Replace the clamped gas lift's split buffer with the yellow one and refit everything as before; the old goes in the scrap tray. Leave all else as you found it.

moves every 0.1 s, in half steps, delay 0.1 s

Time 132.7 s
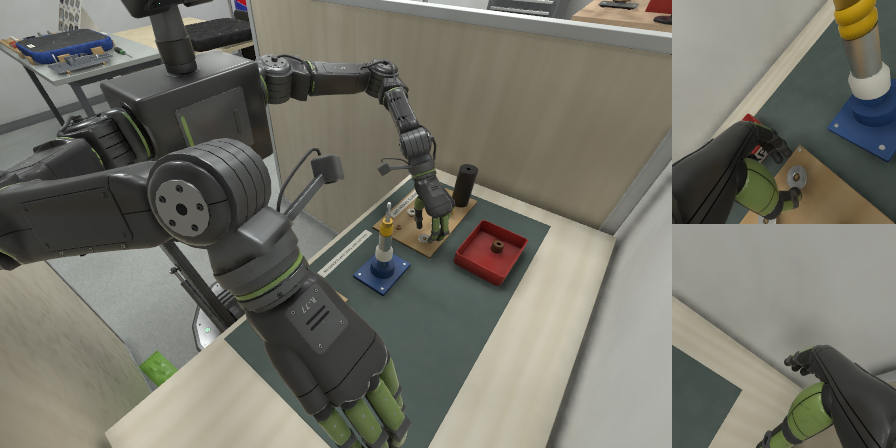C543 R500584282499600500576501435096t515488623i521606624m504606625r487607622l472604602e409554313 L556651403501600498453502588039t515480624i524426625m507426625r490460566l479461560e532587499

L497520499t500495500i500505500m500505500
L498510501
L498502501i500505500m500505500
Lt500496500i500505500m500505500
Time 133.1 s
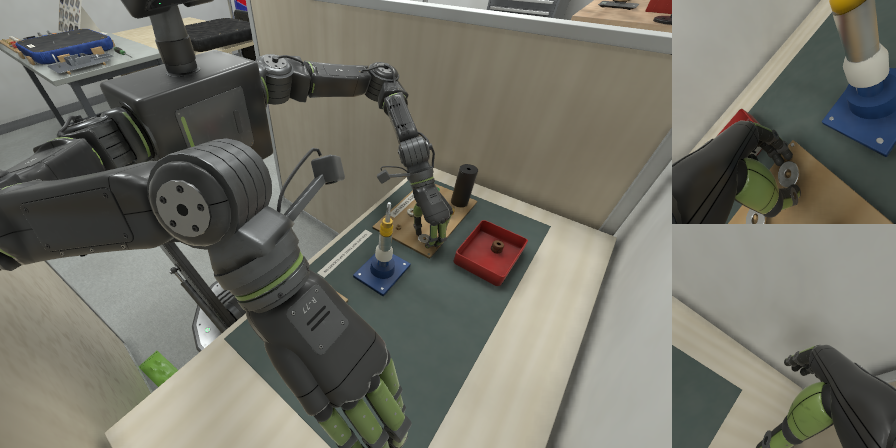C543 R500584283499600500576501435096t515488623i521606624m504606625r487607622l472604602e409554313 L556654403501600498453502588030t515476624i524431625m507431625r490460566l479461560e532588498

L497498499t500496500i500505500m500505500
Lt500499500i500501500m500501500
Lt501494498i499501499m500502498r500500499l500500499
L498496501t501488497i499503499m500504498r500500497l500500497
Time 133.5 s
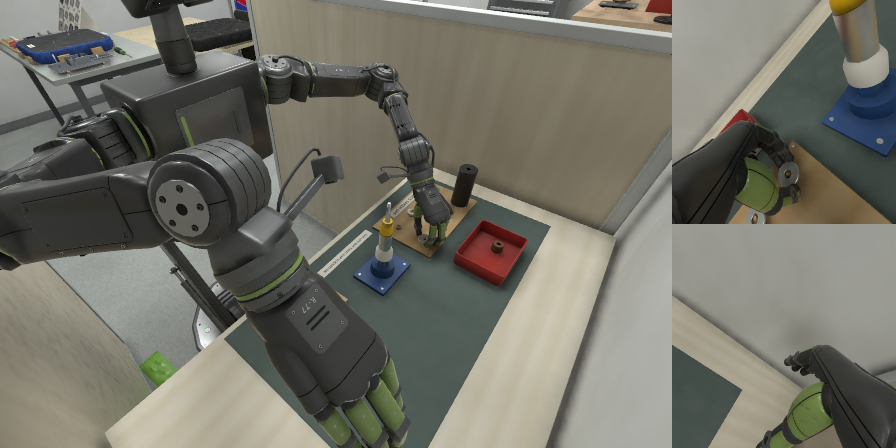C543 R500584282499600500576501435096t515488623i521606624m504606625r487607622l472604602e409554313 L556654403501600498453502588027t515475624i524433625m507432625r490460566l479461559e532588498

L498486501t501491498i499503499m500503499
L498470501i500504499m500505499r500500497
L497450499t500493499r500500497l501499497
L493436497e504472502
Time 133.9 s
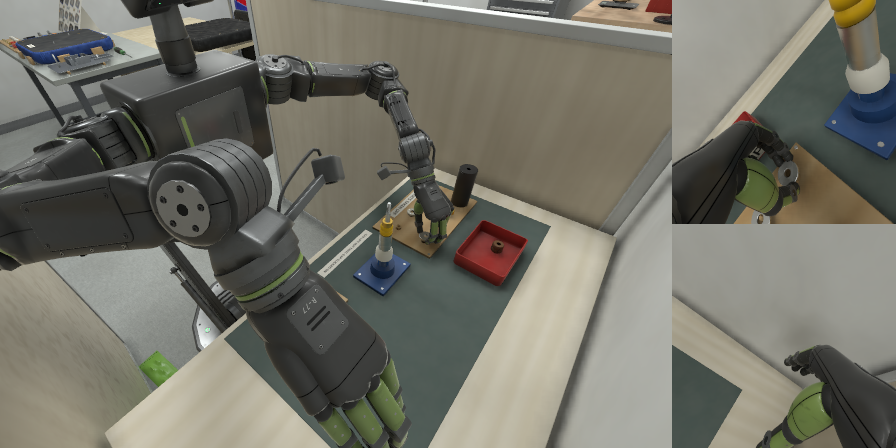C543 R500584282499600500576501435096t515488623i521606624m504606625r487607622l472604602e409554313 L556650403501600498453502588026t516474624i524433625m507432625r490460562l479461557e532587499

L484422489r500500497
L474412481502498499500t500492498r500500497l500500498
L465406475
L464406473500498500500r500499498l500500498
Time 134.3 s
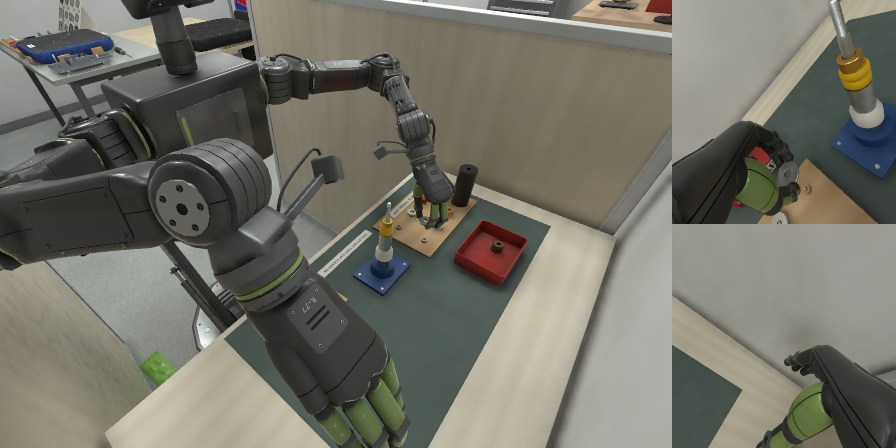C543 R500584283499600500576501435096t515488623i521606624m504606625r487607622l472604602e409554313 L552633400501600498452502588026t515474624i524434625m507432625r491460559l479460554e532582499

L464406473500496500500
L464406473
L465406475500498500500r499499499l500499499
L462406474500498500500e509458459
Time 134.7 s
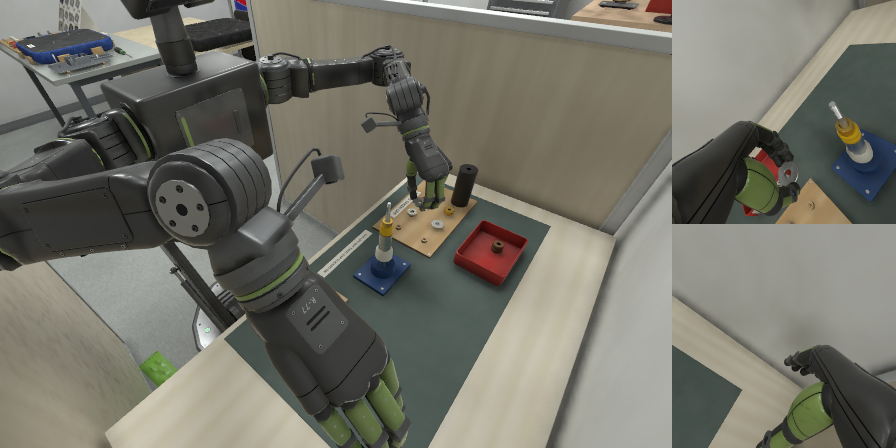C543 R500584282499600500576501435096t515488623i521606624m504606625r487607622l472604602e409554313 L544611393502600498450502587026t515474624i524434625m507432625r490459557l479460552e535575491

L459410469
L454418465501496502500r500499499l500499499
L444442460
L438466455
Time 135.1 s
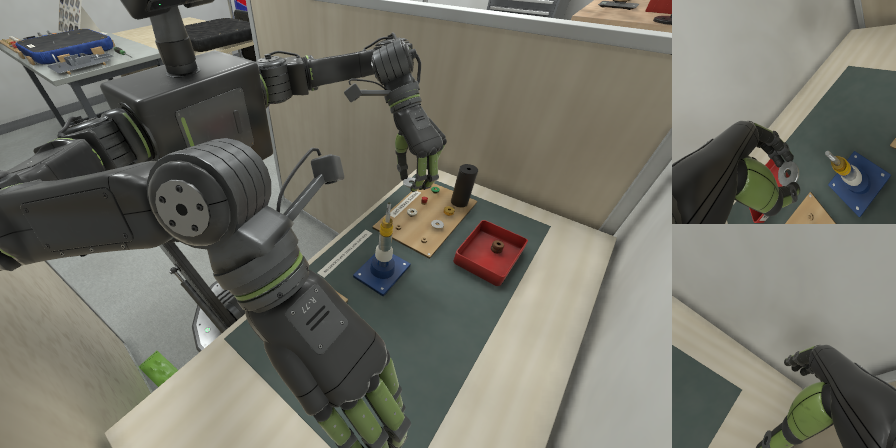C543 R500584282499600500576501435096t515488623i521606624m504606625r487607622l472604602e409554313 L534595386501600498448502585026t515474624i524434625m507432625r490458556l478458551e537566480

L445488462
L461498473
L480502487
hold
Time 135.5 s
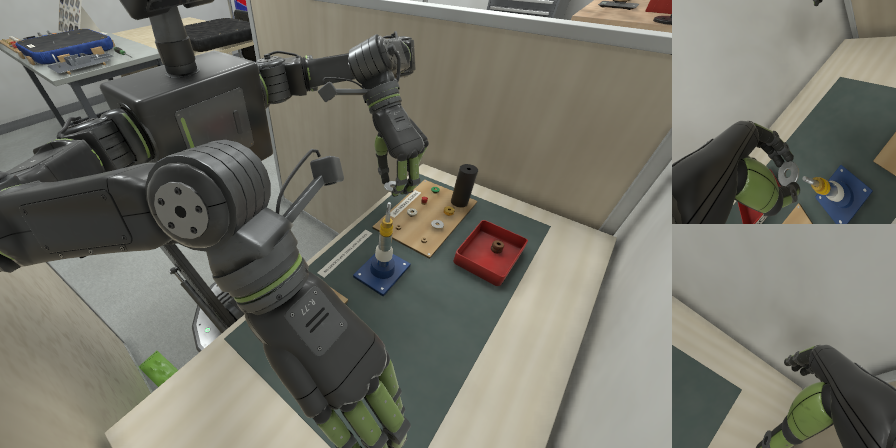C543 R500584282499600500576501435096t515488623i521606624m504606625r487607622l472604602e409554313 L526593379501600499448502585026t515474624i524434625m507432625r490458556l478458551e537564471

hold
hold
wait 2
L499498503
hold
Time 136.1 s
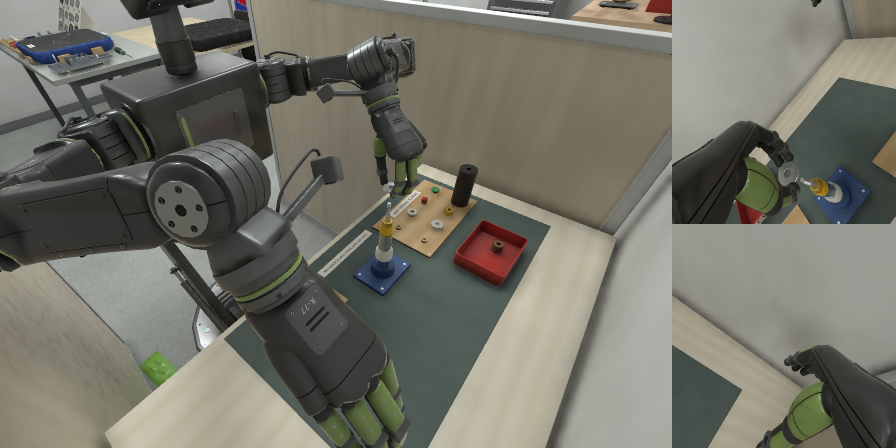C543 R500584282499600500576501435096t515488623i521606624m504606625r487607622l472604602e409554313 L526594379501600499448502585026t515474624i524434625m507432625r490458556l478458551e537565471

hold
hold
L497518502
L497538502
L499542503e502514506
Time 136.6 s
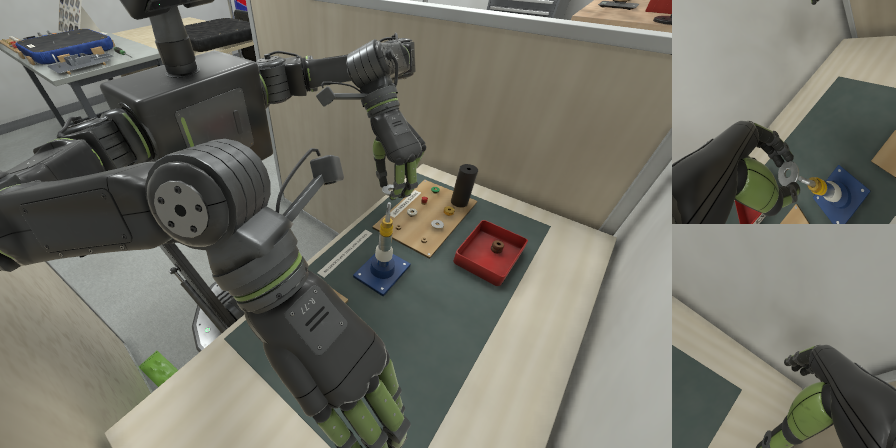C543 R500584282499600500576501435096t515488623i521606624m504606625r487607622l472604602e409554313 L526598379501600499448502585026t515474624i524434625m507432625r490458556l478458551e537567472

L499536503
L498536501
L497540502
L497544502
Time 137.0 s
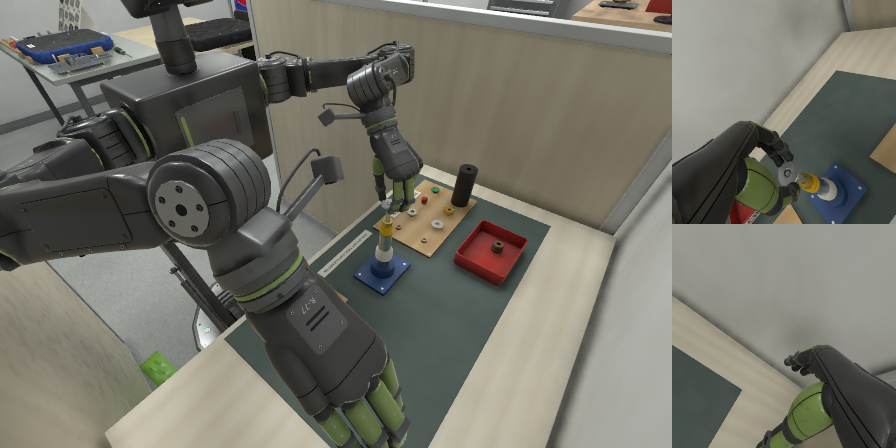C543 R500584282499600500576501435096t515488623i521606624m504606625r487607622l472604602e409554313 L526606379501600499448502585026t515474624i524434625m507432625r490458556l478458551e538570473

L498544501
L499534503
L499524503
Lt499492498i499502500m499505498r500499499
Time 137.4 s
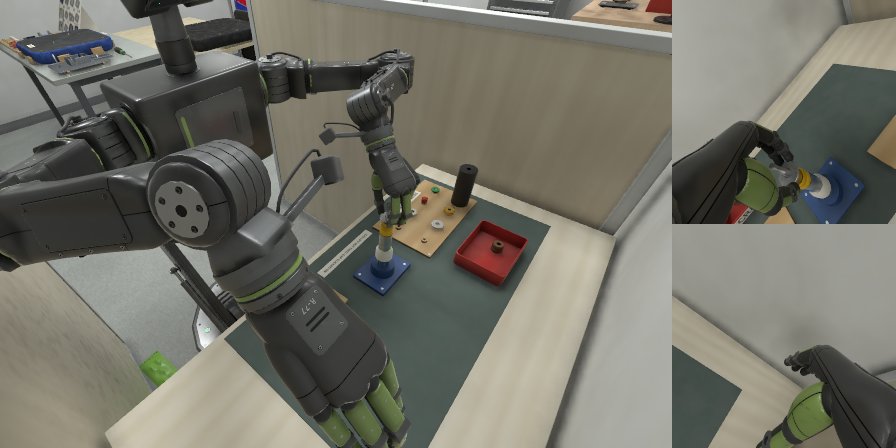C543 R500584282499600500576501435096t515488623i521606624m504606625r487607622l472604602e409554313 L526614380501600499448502585026t515474624i524434625m507432625r490458556l478458551e538574474

L498502501
hold
hold
Lt500496499i500501499m500502499
L498496501t501500500i501500500m501500500
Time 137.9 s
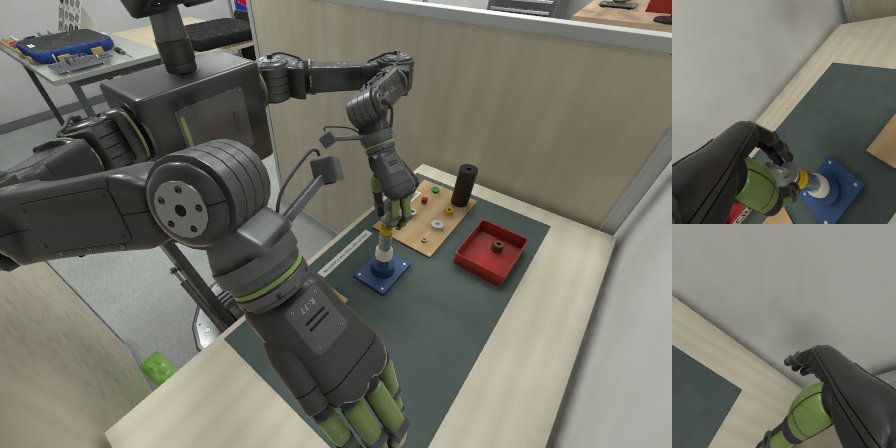C543 R500584282499600500576501435096t515488623i521606624m504606625r487607622l472604602e409554313 L526615380501600499448502585026t515474624i523433625m506432625r490457555l478458551e538574474

L498494501t500502500i500498500m500498500
L498490501t500504500i500496500m500496500
L499474503
L500456504i500496500r500501502l500501501
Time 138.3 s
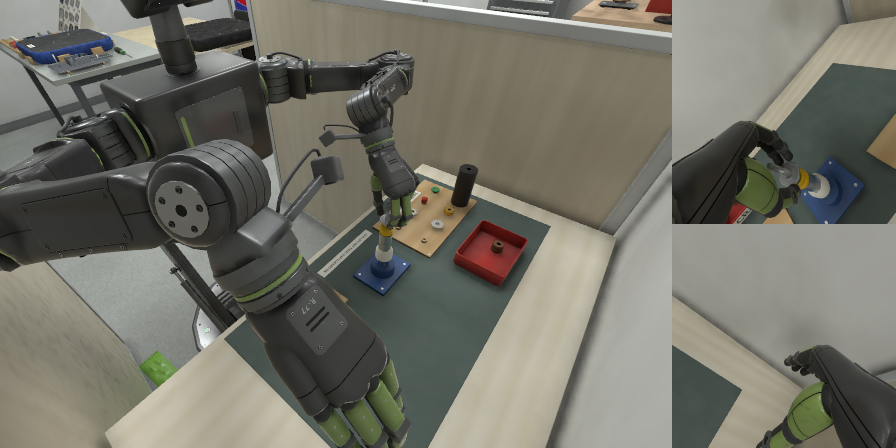C543 R500584282499600500576501435096t515488623i521606624m504606625r487607622l472604602e409554313 L526613380501600499448502585033t515477624i524430625m506429625r490457555l478458551e538573474

L509448518r500503503
L520454535499502498500t500501500m500499500r500501505l500501504
L528492555r500501504l500501504e493500564
L535532570500502500500r500500507l501501506e489514586
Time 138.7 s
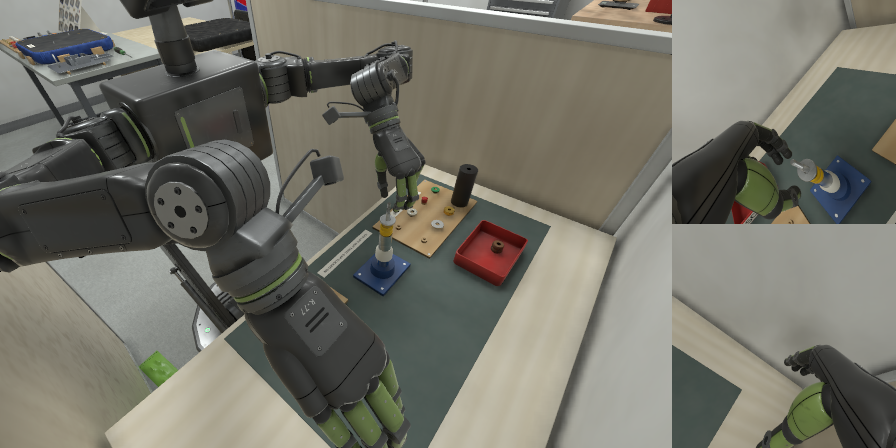C543 R500584282499600500576501435096t515488623i521606624m504606625r487607622l472604602e409554313 L530605386502600498449503586036t515479624i524428625m506427625r490459560l478460554e537571481

L540556577501502502500
L540558577500502500500l501501504
L539556575500502500500r500500502l500500502
L538554573500502500500
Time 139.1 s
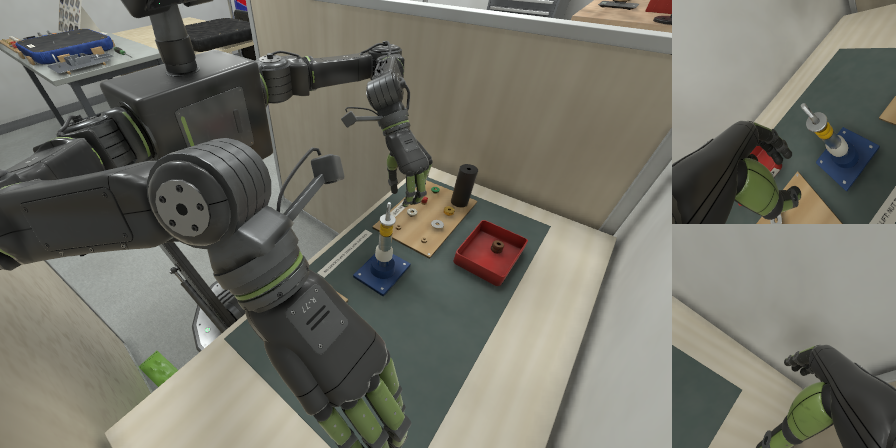C543 R500584283499600500576501435096t515488623i521606624m504606625r487607622l472604602e409554313 L537616401501600498450502587036t515479624i524428625m506427625r490460565l479461559e534575496

L539556572500502500500
L540556574500502500500
L539556575500502500500
L538556573500502500500
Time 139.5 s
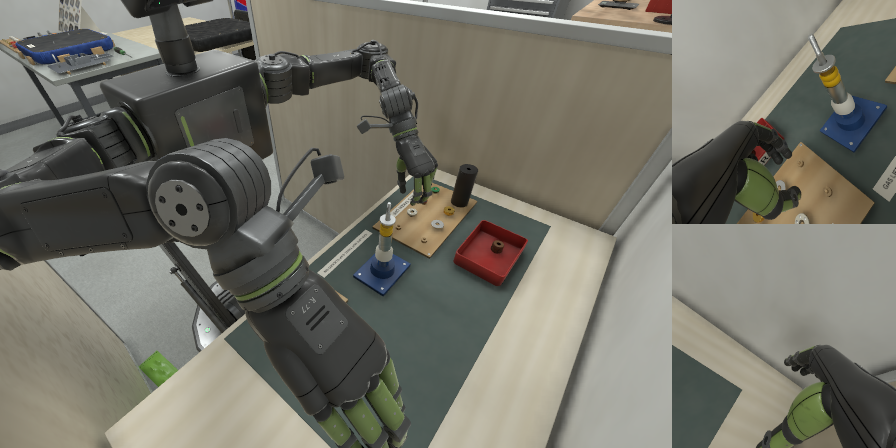C543 R500584283499600500576501435096t515488623i521606624m504606625r487607622l472604602e409554313 L546629416501600498452502587036t515479624i524428625m506427625r490460566l478461559e526578513

L533560562500502500500
L525562550
L514554529
L505542511
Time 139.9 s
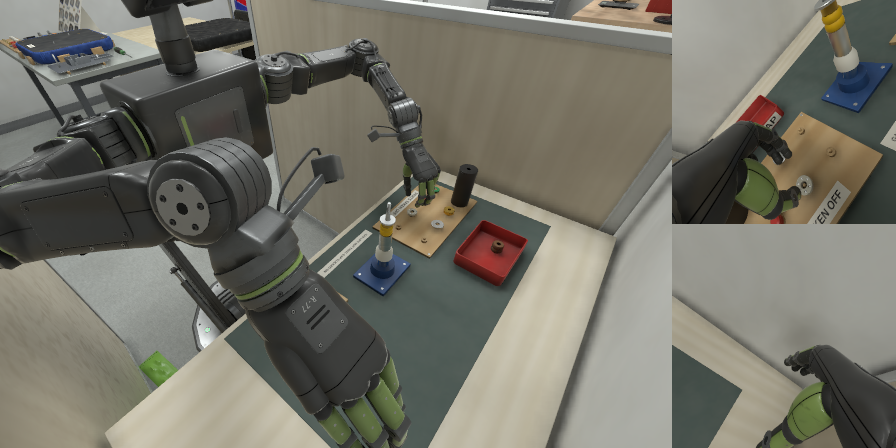C543 R500584283499600500576501435096t515488623i521606624m504606625r487607622l472604602e409554313 L552642429500600498453502588036t515479624i524428625m506427625r490460566l478461559e519578522

L499522503
hold
hold
L497496499
hold
